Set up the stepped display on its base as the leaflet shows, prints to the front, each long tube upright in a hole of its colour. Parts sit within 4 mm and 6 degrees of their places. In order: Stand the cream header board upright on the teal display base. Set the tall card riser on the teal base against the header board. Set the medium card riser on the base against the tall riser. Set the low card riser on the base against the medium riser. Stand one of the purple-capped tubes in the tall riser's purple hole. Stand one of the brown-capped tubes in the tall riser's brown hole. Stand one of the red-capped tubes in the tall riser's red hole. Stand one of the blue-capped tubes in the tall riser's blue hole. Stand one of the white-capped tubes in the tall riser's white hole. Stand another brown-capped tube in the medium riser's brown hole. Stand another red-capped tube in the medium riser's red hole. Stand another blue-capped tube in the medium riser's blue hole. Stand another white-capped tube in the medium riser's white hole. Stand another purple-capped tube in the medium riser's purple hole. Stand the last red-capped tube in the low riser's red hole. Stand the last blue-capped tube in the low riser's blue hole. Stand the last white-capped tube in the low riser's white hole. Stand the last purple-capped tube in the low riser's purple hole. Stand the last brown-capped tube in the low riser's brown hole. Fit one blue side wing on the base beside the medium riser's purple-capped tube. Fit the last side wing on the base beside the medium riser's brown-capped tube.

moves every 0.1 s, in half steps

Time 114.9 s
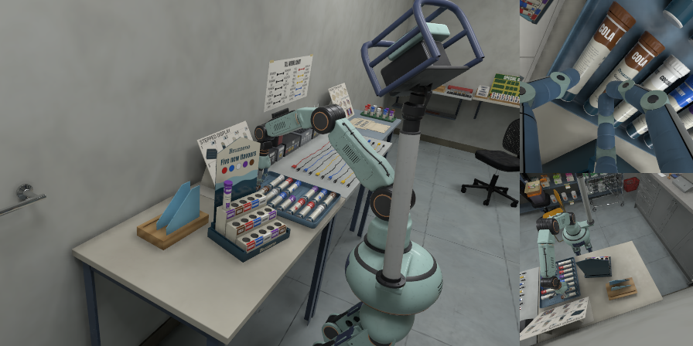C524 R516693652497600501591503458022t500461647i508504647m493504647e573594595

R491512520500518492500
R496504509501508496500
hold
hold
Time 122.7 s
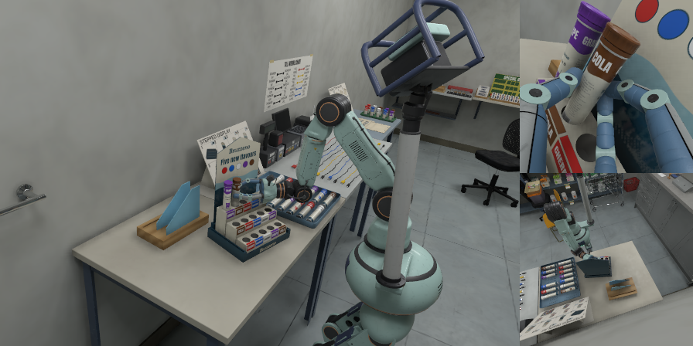C524 R496665571401503486486500599018t500464652i507502646m493502647e572577572

hold
Rt500484498i500503502m500503500
Rt500486497i499505502m501505500
Rt500487497i499507503m501506500
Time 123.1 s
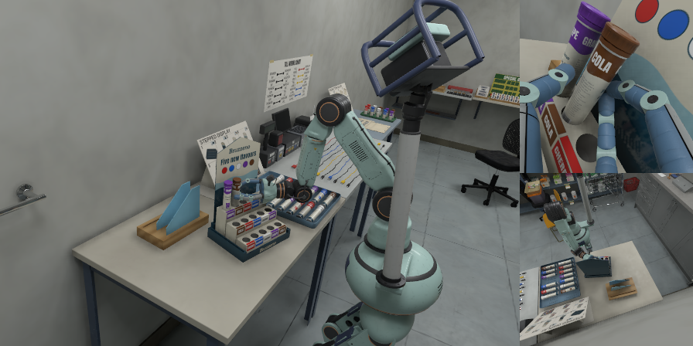C524 R496665571401503486486500599028t500452650i507506648m493505647e572577572

Rt500493497i499502500m500502500
Rt500504499i499498499m500498500
Rt500508499
Rt500510499i500497499
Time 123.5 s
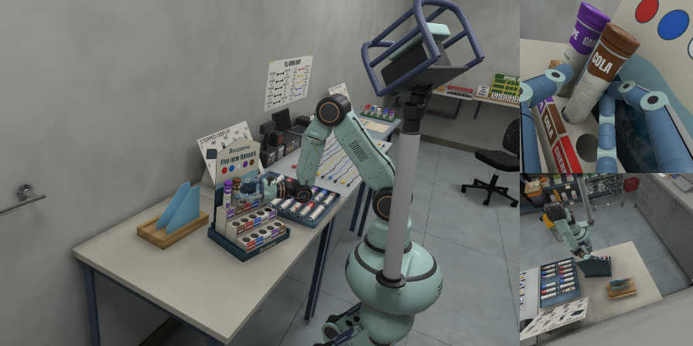C524 R496665571401503486486500599026t500455648i507505648m492505647e573577572

hold
Rt500504499
hold
hold
R507498506m501499500
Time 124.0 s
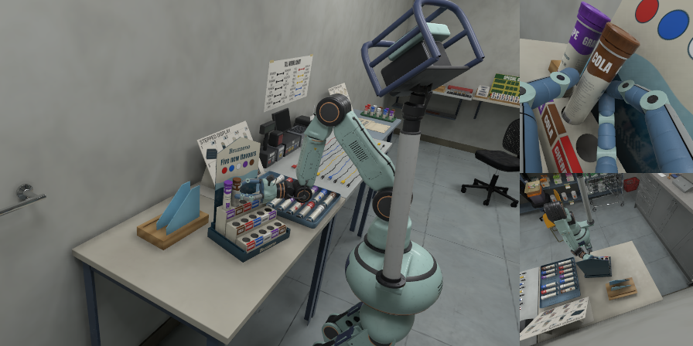C524 R496665571401503486486500599022t500460647i508504647m492505647e573577572

R520496511499500498500
R541490516495500495500
R562484523488500491500
R571486538473500483500
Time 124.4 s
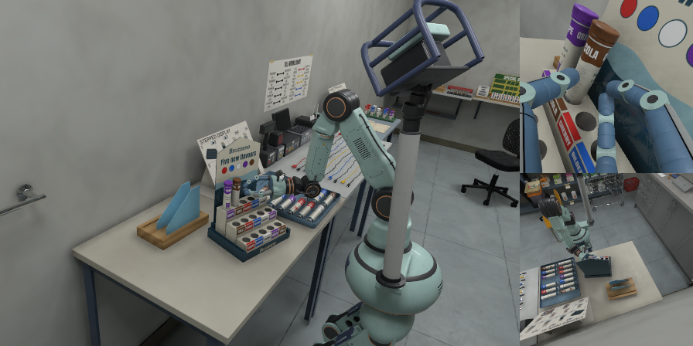C524 R506662576401508486486508599022t500460647i508504647m493504647e579573574

R572490552459502472500
R569492562453502466500
R570492568448502461500
R568494568448502461500
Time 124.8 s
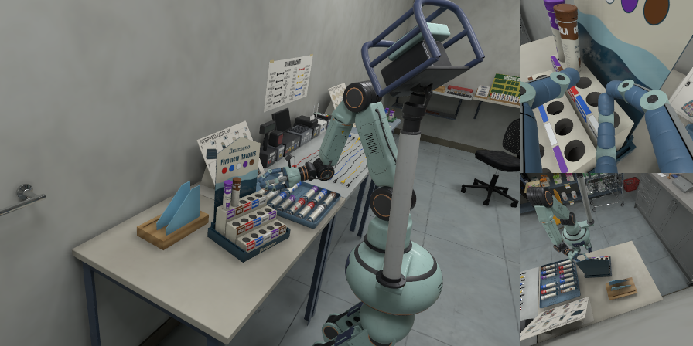C524 R522661590406528480495545589022t500460647i508504647m493504647e596564575

R566496569450504461500
R561500572454510462500
R558506576456514461500
R554512577460520460500
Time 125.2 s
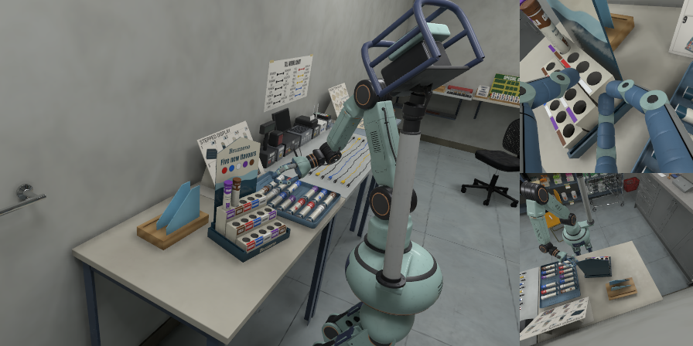C524 R535662606415547475519571568022t500460647i508504647m493504647e605561576

R548518582462526460500
R540522584468532461500
R535528587475538459500
R528534587481542458500
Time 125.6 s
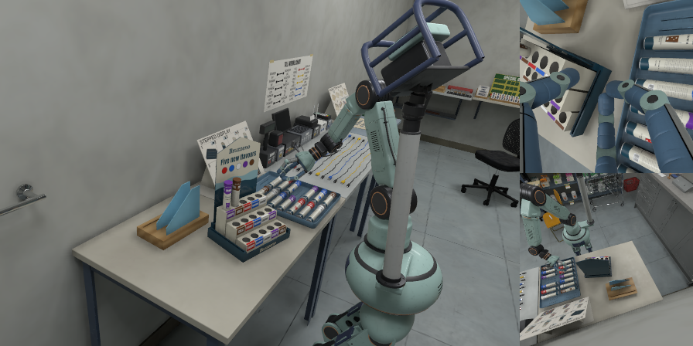C524 R544668624427566483554572542022t500460647i508504647m493504647e607562580

R524540590486548457500
R521542591488548458500
R519542591489548458500
R515538584491544459500
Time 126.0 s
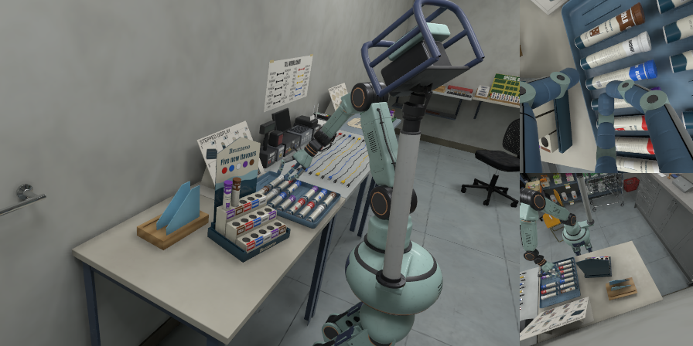C524 R549678645447585498584553511022t500460647i508504647m493504647e605565585

R514536577491542461500
R513534573492540465500
R513534573492538465500
R513536575492538465500
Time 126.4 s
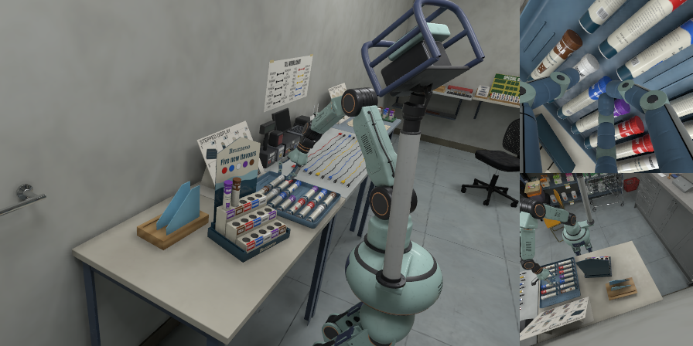C524 R553685661471596503594529481022t500460647i508504647m493504647e599573593

R512538577492540463500
R512538577492540463500
R511532566493534470500
R507524547495524478500
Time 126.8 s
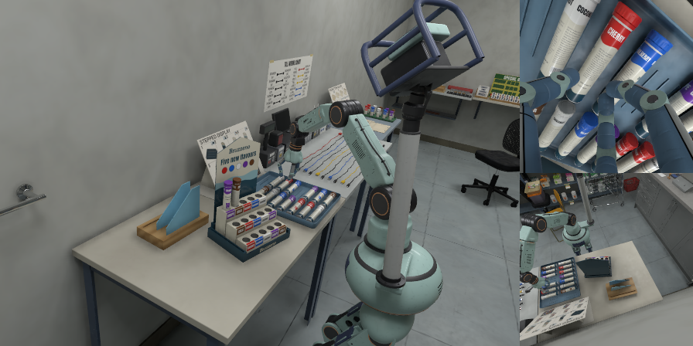C524 R556693677496600502589504455022t500460647i508504647m493504647e592588605

R504516528497514485500
R501508513500506492500
hold
hold
hold
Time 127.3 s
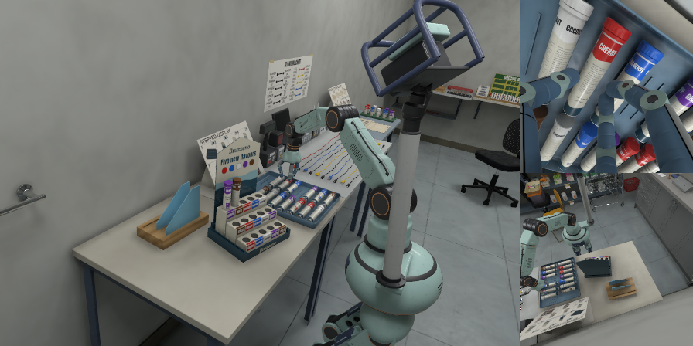C524 R557694679501600501587500451022t500460647i508504647m493504647e590594608

R500506500
R500512500
R502524500
R502532500
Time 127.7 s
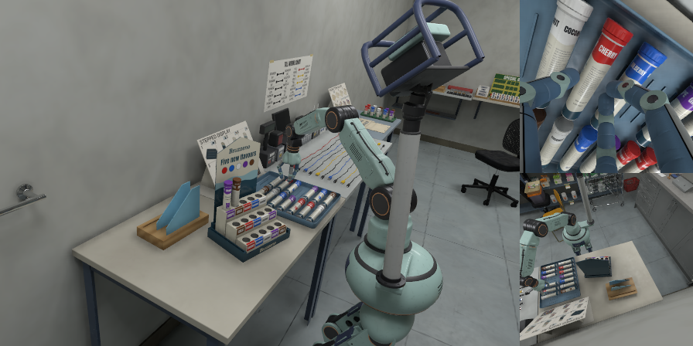C524 R557697679501600501587500451022t500460647i508504647m493504647e590595609

R500536502
R498534501
R497526503
R497514503
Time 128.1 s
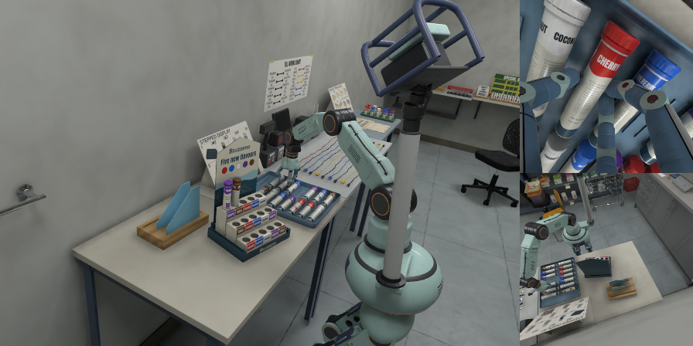C524 R556704680501600501587500451022t500460647i508504647m493504647e589599611

hold
hold
R500500500
hold
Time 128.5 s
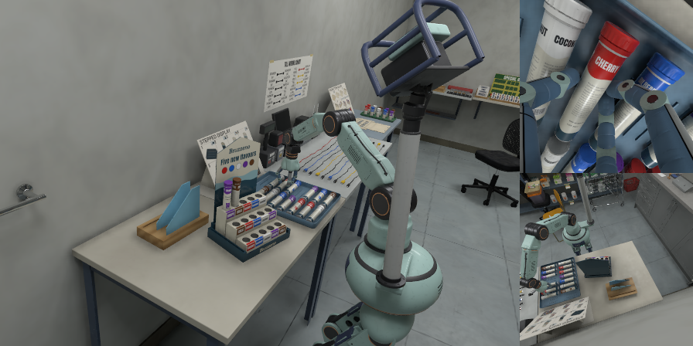C524 R556705680501600501587500451022t500460647i508504647m493504647e589600611

Rt500511499
Rt500516500
Rt500516500
Rt500515499i499498498m500498498
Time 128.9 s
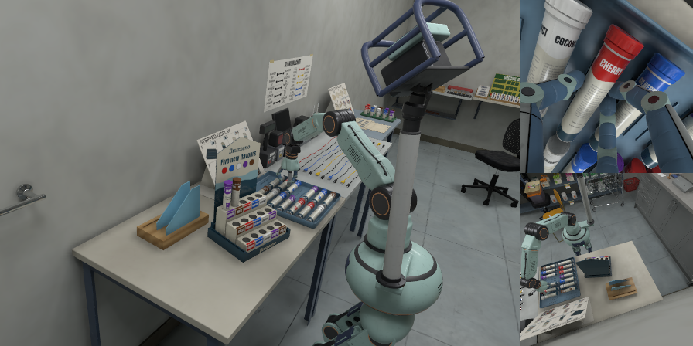C524 R556705680501600502587500451019t500467649i507507648m493507648e589600611

Rt500519497i498495497m501495497
Rt500522494i498492496m501492496
R500502500500500498500t500526491i498488496m502489495
Rt500527489i498484496m503485495
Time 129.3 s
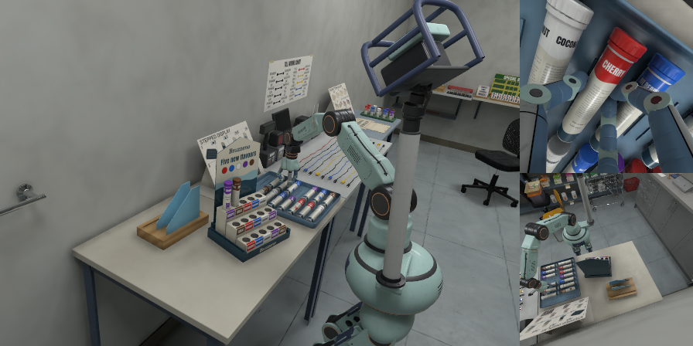C524 R556705680501600502587500451018t500470650i507508647m492508647e589600611

R502502499500500500500t500528488i497483495m505482494
hold
hold
R500488500
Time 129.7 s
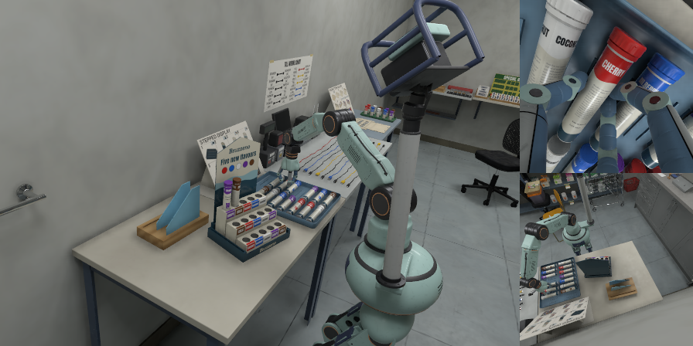C524 R556705680501600502587500451018t500470650i507507647m492507647e589599611

R500472498t500513494i500494499m501494499
R498450491501494502500t500516492i500491498m502492498
R495434478504484507500t500519492i500487498m503488498
R489434452507468514500t500525489i499484496m504485496
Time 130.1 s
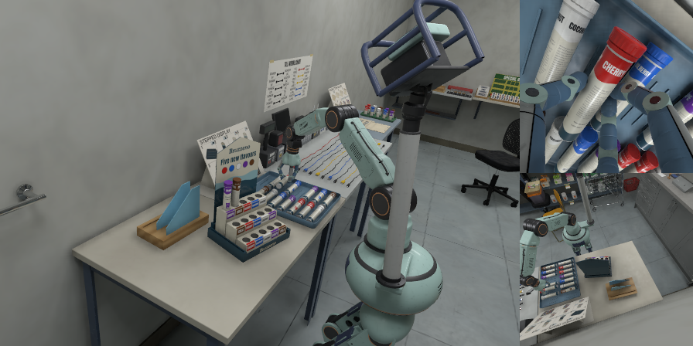C524 R556695678499600504590503456019t500470648i508508648m492508648e591592607

R487442427510452519500t500527487i497483495m504482494
R485448416511446521500t500528487i495482493m506482492
R482450411510442525500
R484454414510442525500
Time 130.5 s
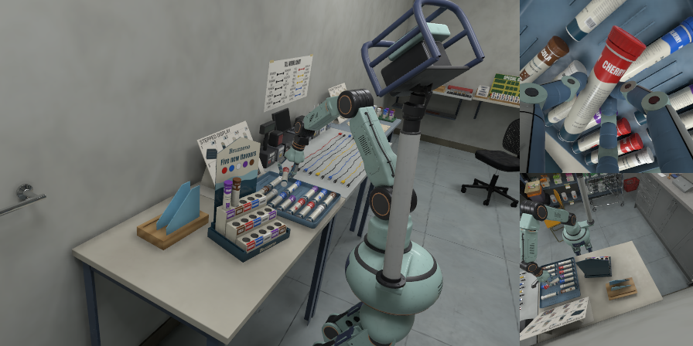C524 R552683660480598508598521495018t500470648i508507648m493507648e597573591

R485456416511444523500
R483456416511442523500
R482454413510440525500
R482452411510440527500
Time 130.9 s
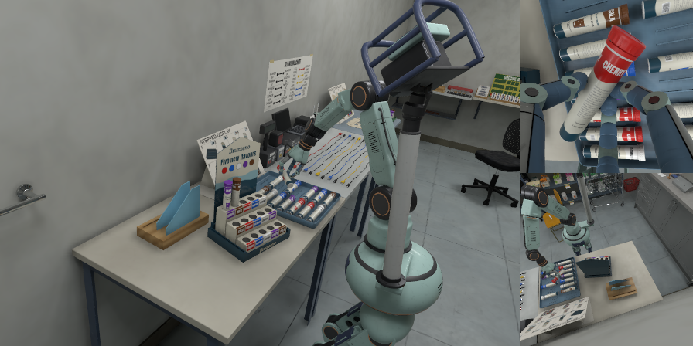C524 R549673641461592504585535539018t500470648i508507648m493507648e603562578

R480452411510440527500
R480452411512438526500
R478452410512438526500
R475454414512442528500
